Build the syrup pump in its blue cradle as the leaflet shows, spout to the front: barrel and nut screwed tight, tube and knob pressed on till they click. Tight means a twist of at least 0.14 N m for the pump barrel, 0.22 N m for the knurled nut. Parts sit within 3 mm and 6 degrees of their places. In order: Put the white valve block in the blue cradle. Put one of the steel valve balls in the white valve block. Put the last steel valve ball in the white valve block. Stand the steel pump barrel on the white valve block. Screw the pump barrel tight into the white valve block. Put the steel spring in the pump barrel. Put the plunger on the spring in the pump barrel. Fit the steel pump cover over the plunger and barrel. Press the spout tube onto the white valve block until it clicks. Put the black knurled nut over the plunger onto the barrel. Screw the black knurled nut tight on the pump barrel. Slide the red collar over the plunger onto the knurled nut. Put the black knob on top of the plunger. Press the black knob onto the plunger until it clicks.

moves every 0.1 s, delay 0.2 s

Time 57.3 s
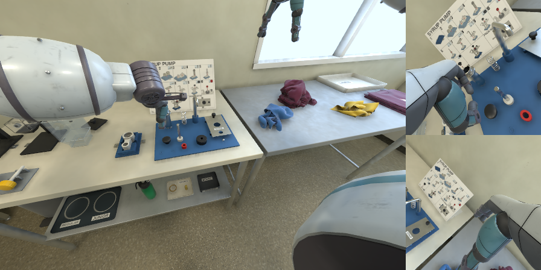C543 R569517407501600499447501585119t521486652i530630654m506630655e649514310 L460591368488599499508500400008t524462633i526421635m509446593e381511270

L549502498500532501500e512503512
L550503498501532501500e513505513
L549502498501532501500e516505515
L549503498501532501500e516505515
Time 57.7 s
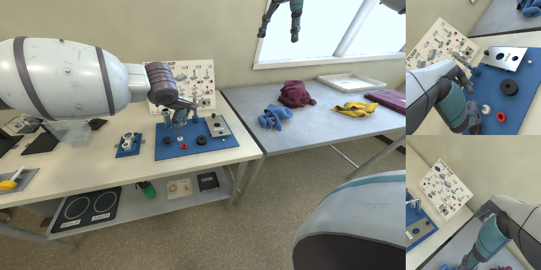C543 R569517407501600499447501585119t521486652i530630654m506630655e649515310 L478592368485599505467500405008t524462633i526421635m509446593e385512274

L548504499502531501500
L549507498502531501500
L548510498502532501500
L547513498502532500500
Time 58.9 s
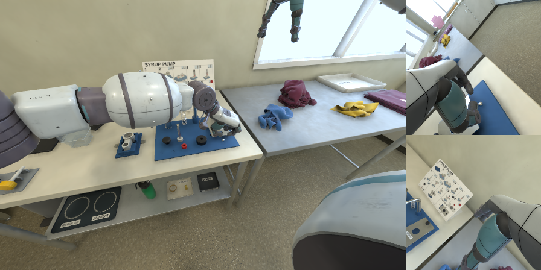C543 R569517407501600500447501585119t521486652i530630654m506630655e649515310 L523607366497597524401500488008t524462633i526421635m509446593e406534292

hold
L500505501t500499500i500501500
L501514504
L501522506
L500524506t500499500i500501500
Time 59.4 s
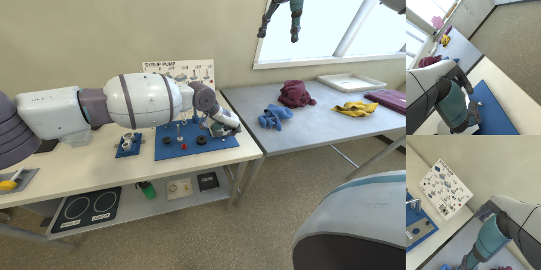C543 R569517407501600500447501585119t521486652i530630654m506630655e649515310 L523608367497597524401500488008t524462633i526422635m509446593e407537293

L499522506e504512502
L500517504e504508502
L500510502e502505501
L500505501
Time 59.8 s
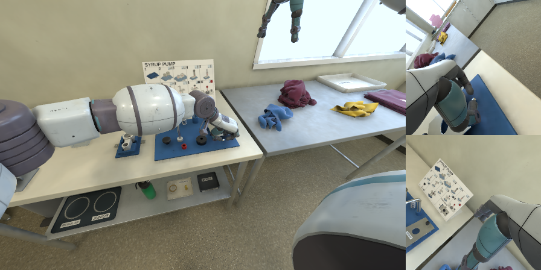C543 R569517407501600499447501585119t521486652i530630654m506630655e649515310 L524617369497597523401500488006t524461633i526423635m509446593e408542293

hold
hold
hold
Lt500497500i500502501
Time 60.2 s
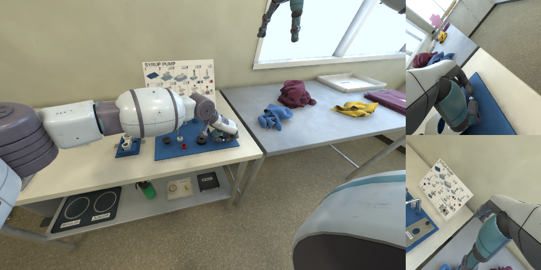C543 R569517407501600500447501585119t521486652i530630654m506630655e649515310 L524619369497597524401500488006t524461633i527423634m509446593e409543294

Lt500496500i500504501
Lt500496500
Lt500496500i500504501
Lt500497500i500504501
Lt500502500i500499501
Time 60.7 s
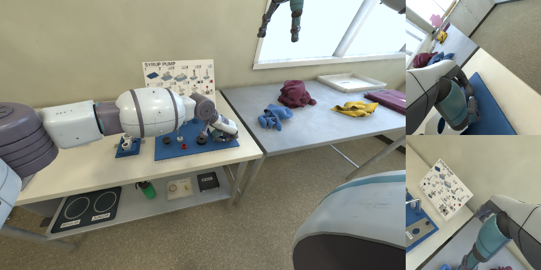C543 R569517407501600500447501585119t521486652i530630654m506630655e649515310 L524619369497597524401500488000t524457633i527427635m509446593e409543294

Lt500500499i500500499m500500499
Lt500498498i500501499m500501496
hold
Li500503500m500500496
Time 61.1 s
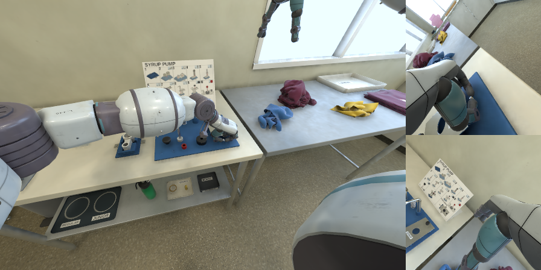C543 R569517407501600500447501585119t521486652i530630654m506630655e649515310 L524619369497597524401500488000t524457633i527428634m509446593e409543294

Lm500500496
Lm500500496
Lt500497500m500500496
L499499499m500500496
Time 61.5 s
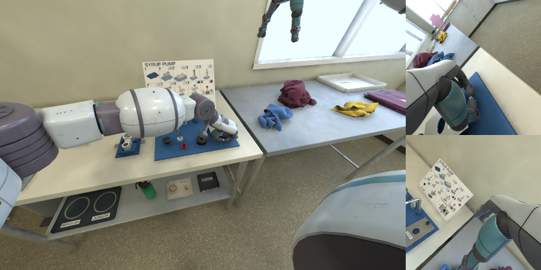C543 R569517407501600500447501585119t521486652i530630654m506630655e649515310 L524619369497597524401500488000t524456632i527429634m509446587e409543294

L499493498t501497499
L500485496t501498499m500499497
L501477494m500499499
L495472491t500499500m500499501e492480496
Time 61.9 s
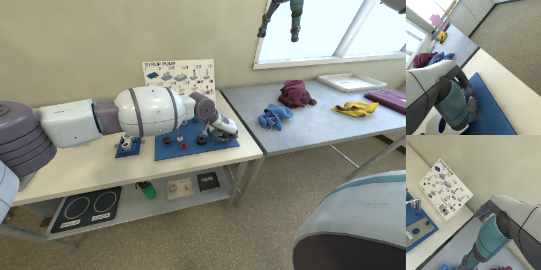C543 R569517407501600499447501585119t521486652i530630654m506630655e649515310 L524616368497597524401500487000t524456633i527429635m509446582e408541293

L485471490500498500500m500500502e484478491
L473476487498496499500m500500503e475482485
L461483483497495499500e466487478
L453490482497494499500e461491473
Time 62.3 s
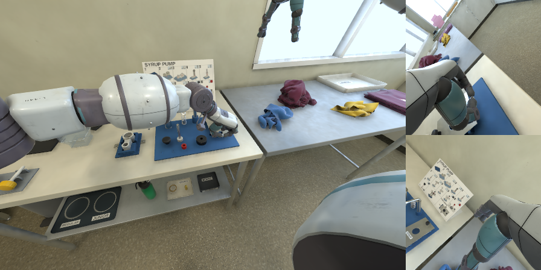C543 R569517407501600499447501585119t521486652i530630654m506630655e649515310 L520606365497597524401500486000t524456633i527429635m509445583e404535291

L450493482496493499500e460494470
L449496483496493500500t500498499e461495468
L449496484496493500500i500503499m500500499e465495468
L449498486496493499500t500497499e466499467
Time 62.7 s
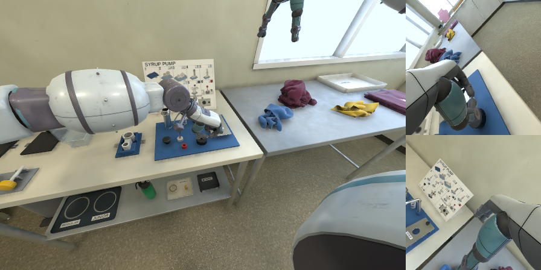C543 R569517407501600500447501585119t521486652i530630654m506630655e649515310 L501601357496598519403501477000t524456633i527429635m509445585e389530281

L449499488496493499500m500500498e469499467
L448500490496493499500i501504498m500500497e471502467
L447497494497493499500e474502468
L447501495496493499500e477505470
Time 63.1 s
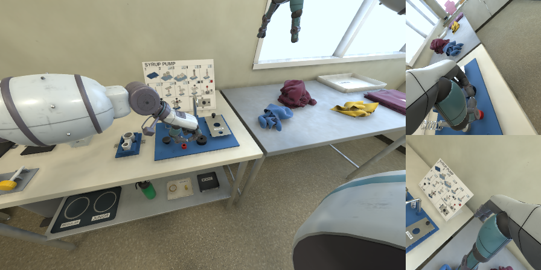C543 R569517407501600500447501585119t521486652i530630654m506630655e649516310 L479601352496599514406501467000t524456633i527429635m509445583e374530267

L447499498496493499500e479503470
L447499501497493499500e482503472
L447502502497493499500e484505474
L448501505497493499500t500498500i500503499m500500501e487506478
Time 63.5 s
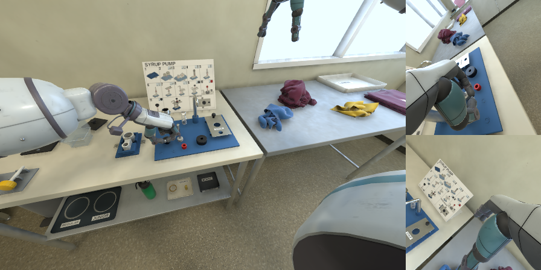C543 R569517407501600500447501585119t521486652i530630654m506630655e649515310 L456601350497600509410501457000t524456633i527429635m509445581e363531253

L447502507496493499500m500500502e489507481
L448502508497493499500m500500503e491506483
L449503509497493499500e493505486
L453505509498494499500e495506490
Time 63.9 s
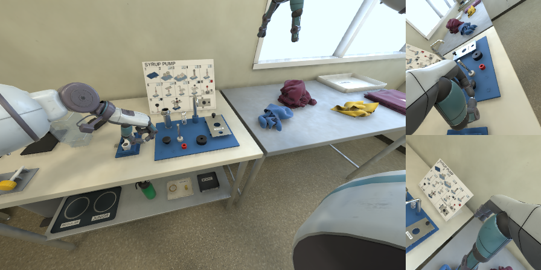C543 R569517407501600500447501585119t521486652i530630654m506630655e649515310 L434601352498600504414501448000t524456634i527429636m509445583e357534243

L458509508498494499500e496508492
L468510507498496499500e498507496
L480513505499498500500
L490513502
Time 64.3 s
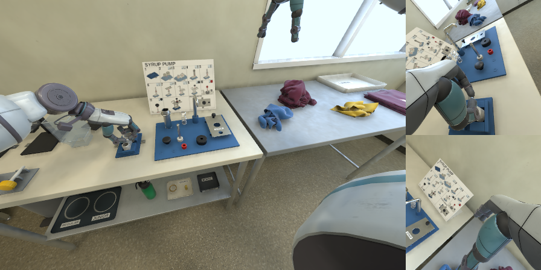C543 R569517407501600500447501585119t521486652i530630654m506630655e649515310 L414604355501600500420501441000t524456634i527429636m509445584e354538238

hold
hold
hold
hold
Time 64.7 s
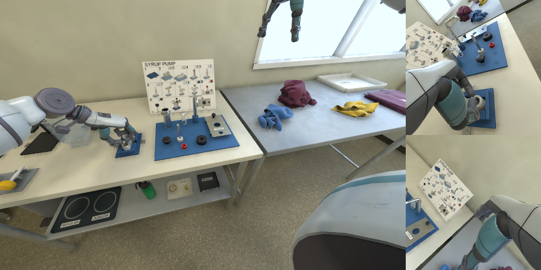C543 R569517407501600500447501585119t521486652i530630654m506630655e649515310 L411608356500600500420500440000t524456634i527429636m509445584e354540238

L500503501
L500505502
L500507502
L500506502
